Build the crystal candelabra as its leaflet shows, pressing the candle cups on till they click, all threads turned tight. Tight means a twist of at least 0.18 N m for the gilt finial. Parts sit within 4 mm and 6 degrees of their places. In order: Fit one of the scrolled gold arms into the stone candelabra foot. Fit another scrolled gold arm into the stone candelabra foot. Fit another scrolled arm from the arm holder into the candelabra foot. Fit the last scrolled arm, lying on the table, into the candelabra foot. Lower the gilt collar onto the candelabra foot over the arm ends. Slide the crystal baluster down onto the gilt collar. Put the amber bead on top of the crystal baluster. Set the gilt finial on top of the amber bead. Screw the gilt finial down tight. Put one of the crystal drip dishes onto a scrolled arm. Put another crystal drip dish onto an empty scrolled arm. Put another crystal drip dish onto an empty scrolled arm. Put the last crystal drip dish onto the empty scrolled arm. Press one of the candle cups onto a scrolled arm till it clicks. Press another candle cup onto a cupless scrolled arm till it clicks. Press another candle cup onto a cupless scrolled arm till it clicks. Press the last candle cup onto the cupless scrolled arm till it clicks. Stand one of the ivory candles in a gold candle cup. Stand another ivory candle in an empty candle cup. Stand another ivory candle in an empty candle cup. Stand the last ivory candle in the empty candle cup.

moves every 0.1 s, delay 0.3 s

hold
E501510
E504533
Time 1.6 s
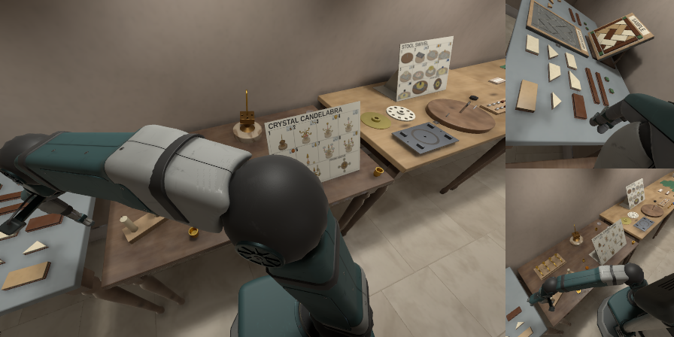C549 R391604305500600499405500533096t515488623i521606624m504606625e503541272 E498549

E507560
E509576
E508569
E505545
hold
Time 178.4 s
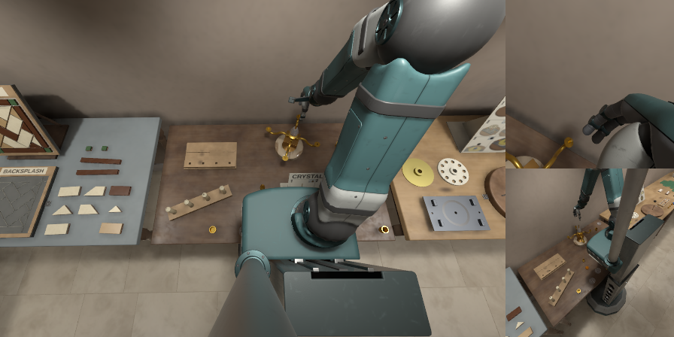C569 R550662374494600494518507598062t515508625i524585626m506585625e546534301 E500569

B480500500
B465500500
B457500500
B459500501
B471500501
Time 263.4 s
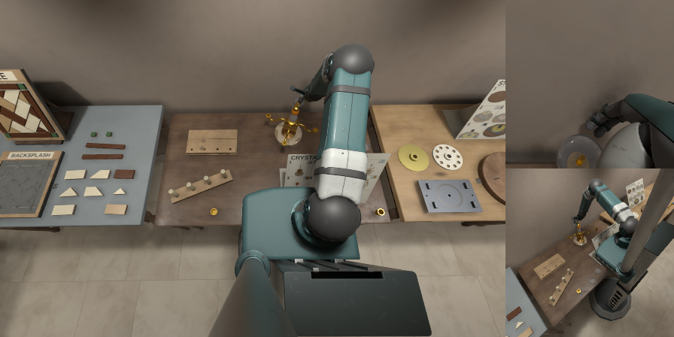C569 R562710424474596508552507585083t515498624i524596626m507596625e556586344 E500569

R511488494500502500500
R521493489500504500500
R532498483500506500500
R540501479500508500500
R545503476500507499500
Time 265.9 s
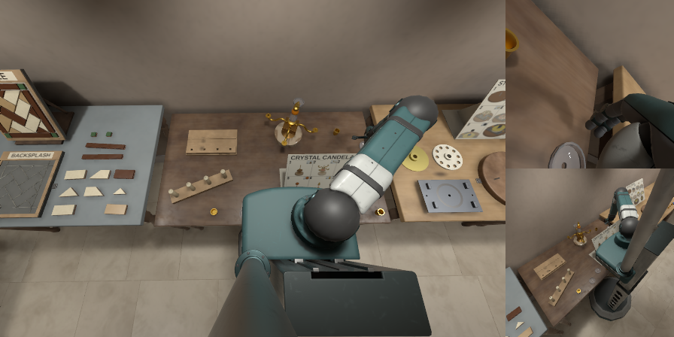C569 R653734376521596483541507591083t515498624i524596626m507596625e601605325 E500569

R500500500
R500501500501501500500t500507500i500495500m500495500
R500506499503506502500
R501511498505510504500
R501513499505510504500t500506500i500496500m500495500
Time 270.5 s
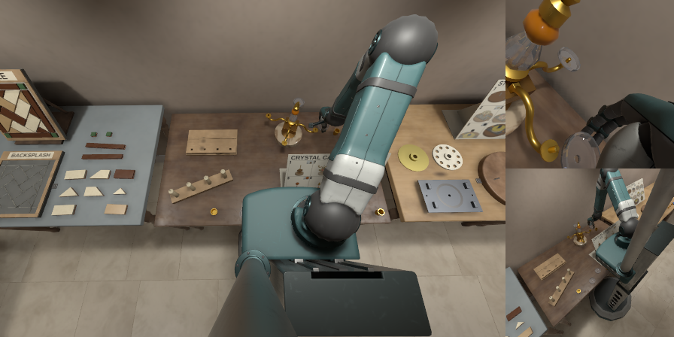C569 R582701382517598494510504599050t516515624i525579625m506579625e566563331 E500569

hold
R499500500
hold
Rt500514499
R501501500500502501500
R502503500501505503500
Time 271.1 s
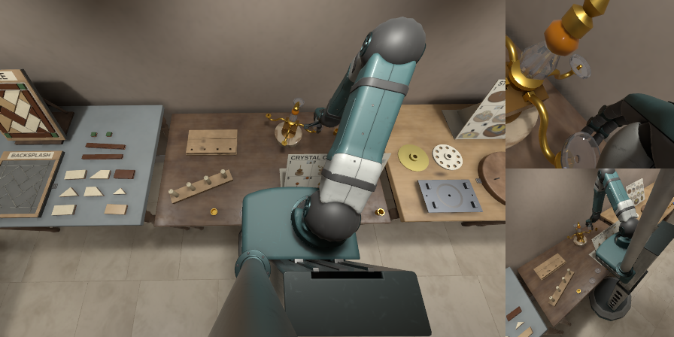C569 R579704383517598495507504600050t516515624i525579625m506579625e564565333 E500569

R502504500501506503500
R501504500501503502500
R500503500
R500503500
R500502500
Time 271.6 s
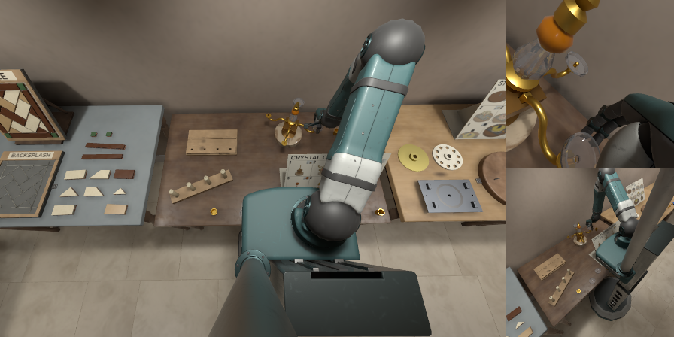C569 R579705383513599495513503599050t516515625i525579625m506579625e565566333 E500569

hold
hold
R500503500
R500506500499500500500
R500508501
R500507501499500500500
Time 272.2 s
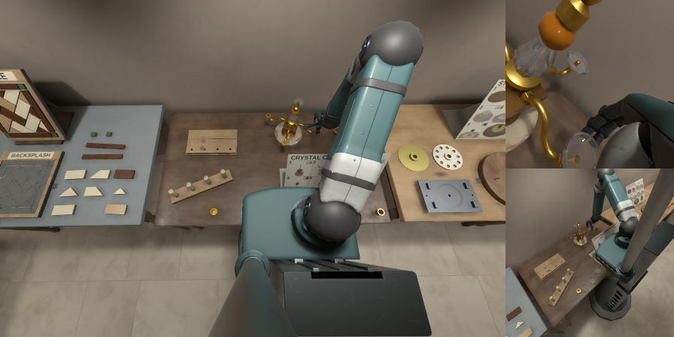C569 R579706383513599495513503599050t516515625i525579625m506579625e565568334 E500569

hold
hold
hold
Rt500507499i499497500m500497499
Rt499500500i500499500m500499500
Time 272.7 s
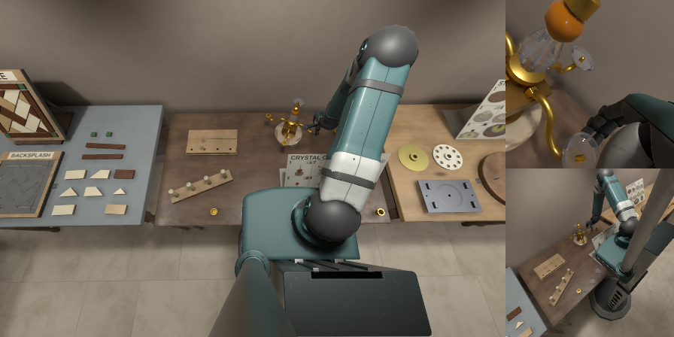C569 R579709383513599494513504599050t516515625i525579625m506579625e565570335 E500569

Rt500498500i500502500m500502500
Rt500496500i500504500m500504500
Rt500490500i500511500m500511500
Rt500484500i500516500m500516500
Rt500487500i499512500m500512500
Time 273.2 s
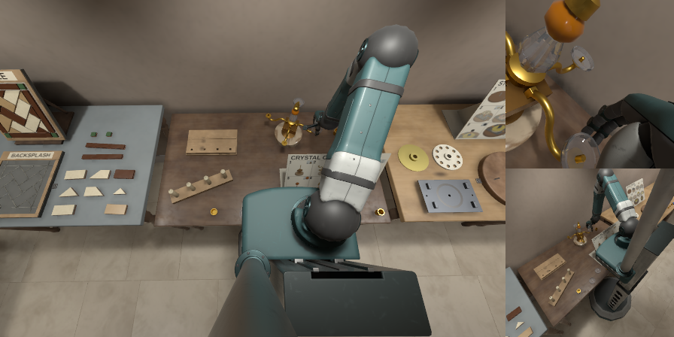C569 R579709383513599494513504599053t515512625i525581625m507581625e565570335 E500569

hold
Rt500499500
hold
Rt500501500
hold
R499496499
R499488498
R494482493500499500500
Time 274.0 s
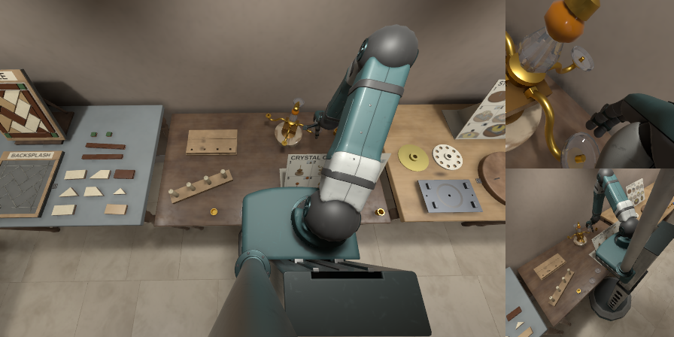C569 R579709383513599494513504599083t515498625i524596626m507596625e565570335 E500569

R486480486499498500500
R475481480499496500500
R465483476500493500500
R457486474500491500500
R452490475500489500500
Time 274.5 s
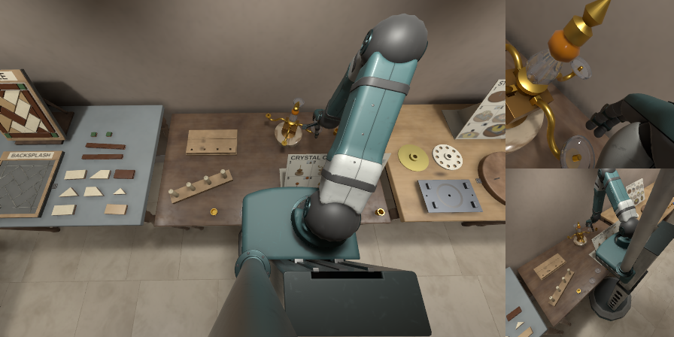C569 R576703380513599494512505599083t515498625i524596626m507596625e563564332 E500569

R450495477500488500500
R448501478499487500500
R448506479499486501500
R447510478499486501500
R449513477500485501500
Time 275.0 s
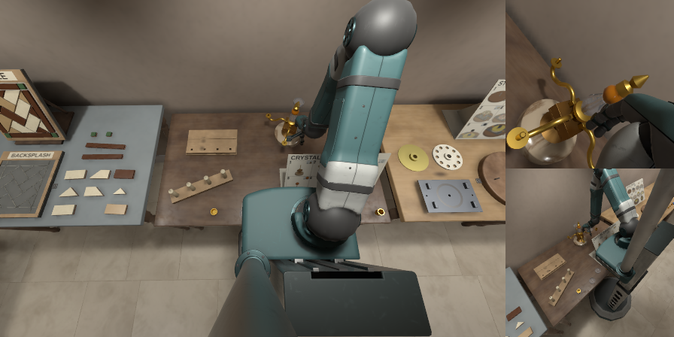C569 R551696366514599497492504600083t515498625i524596626m507596625e550555328 E500569

R451517477500485500500
R453522476500485501500
R455525473500486501500
R459527470499488502500
R463529468499489502500
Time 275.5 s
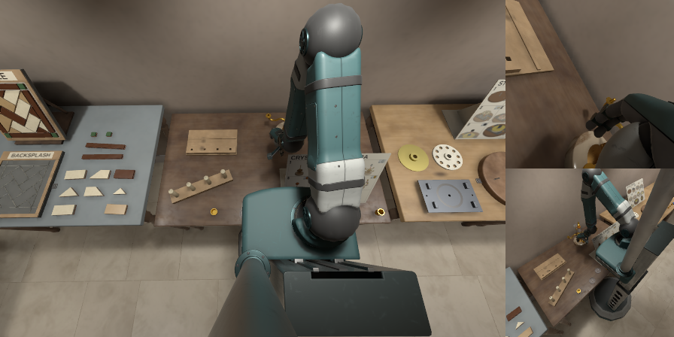C569 R526703355515599500466505594083t515498625i524596626m507596625e533559332 E500569

R468531465498490502500
R472532463498491502500
R475531460498491503500
R479529457499490503500
R483527454499489502500
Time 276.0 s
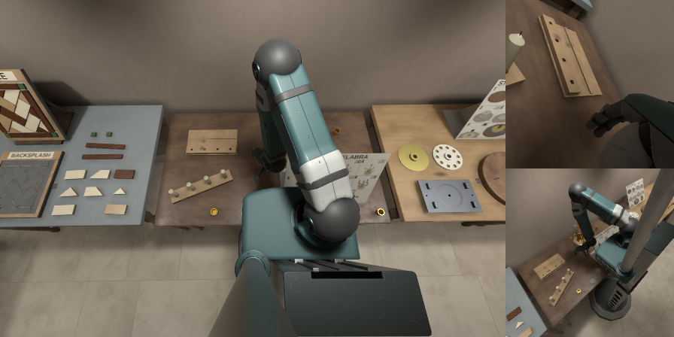C569 R507718338512599501446505584083t515498625i524596626m507596625e512576336 E500569

R486524452499486501500
R488520450499484500500
R490516449499483500500
R492510459500486501500
R496504480500493501500
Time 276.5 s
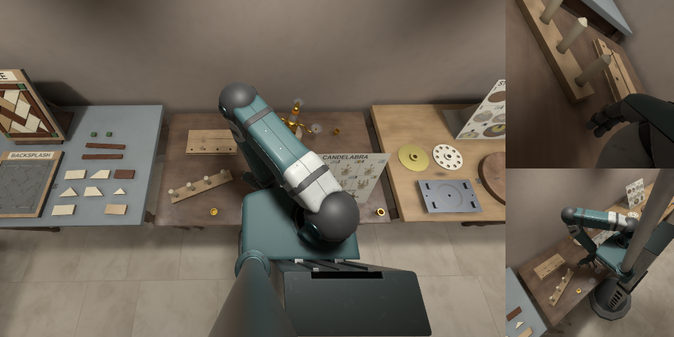C569 R497733315509600502429505570083t515498625i524596626m507596625e491599331 E500569

R499501494
hold
hold
hold
hold
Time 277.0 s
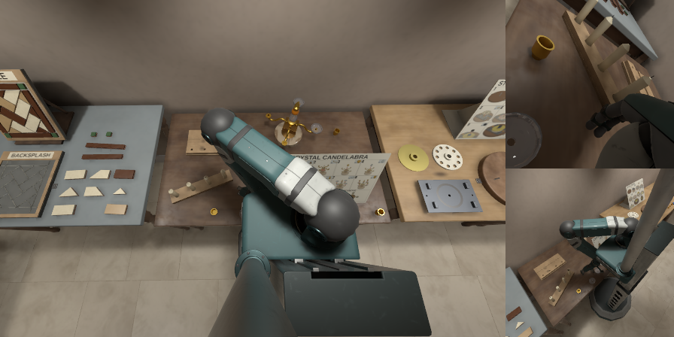C569 R495736302508600503419505558083t515498625i524596626m507596625e478610320 E500569

R498499506501500500500
R495499511502500500500
R492498516503501501500
R491498519503501501500
R492498517503501501500
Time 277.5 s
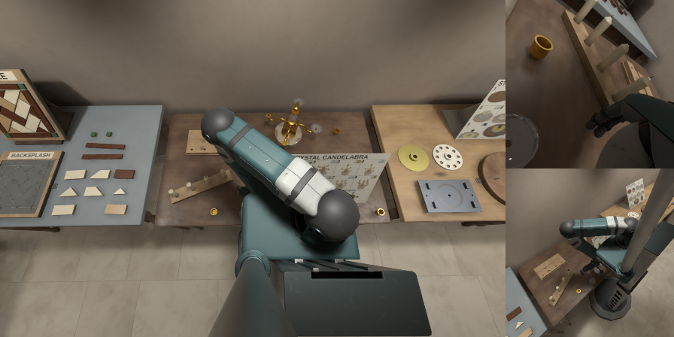C569 R494736303508600504419504558083t515498625i524596626m507596625e478609321 E500569

R495498512
R498499506
hold
R500500500
hold
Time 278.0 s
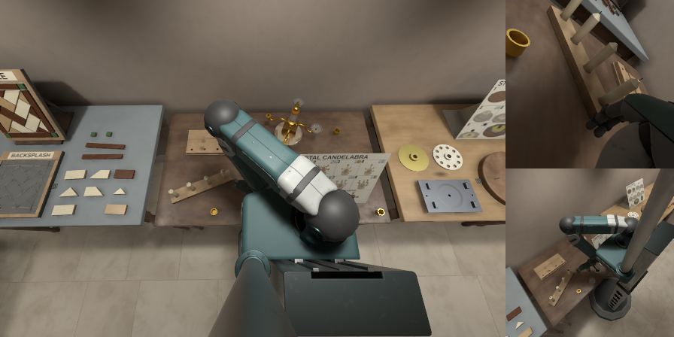C569 R490735311507599508420501559083t515498625i524596626m507596625e481605323 E500569

B499500500
B491500500
B476500500
B460500501
B452500501
B451500500
B458500500
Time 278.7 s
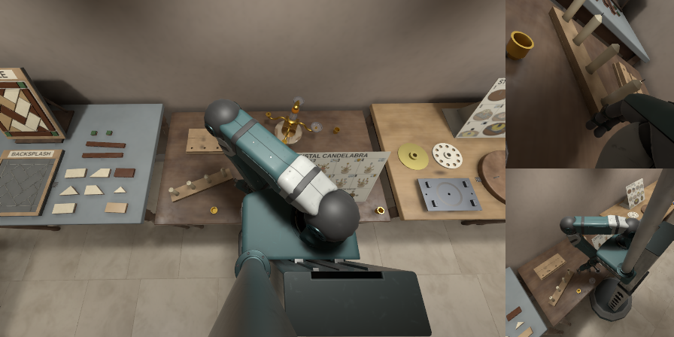C569 R490736310507599507420501559083t515498625i524596626m507596625e481605322 E500569

B472500500
B489500500
R500501503500500500500
hold
hold
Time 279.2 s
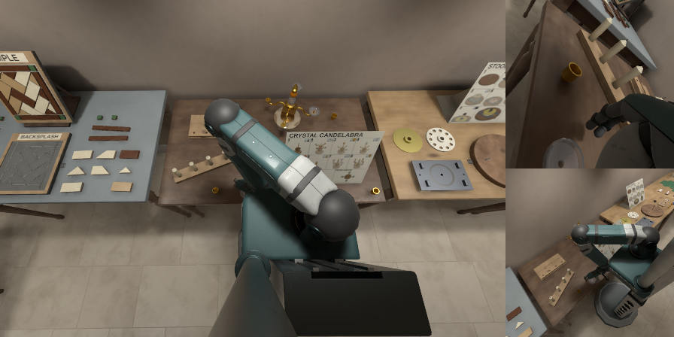C569 R490735312507599508420501559083t515498625i524596626m507596625e481605325 E500569

R500499498
hold
hold
R500506499t500503500i500496500m500495500
R501512498
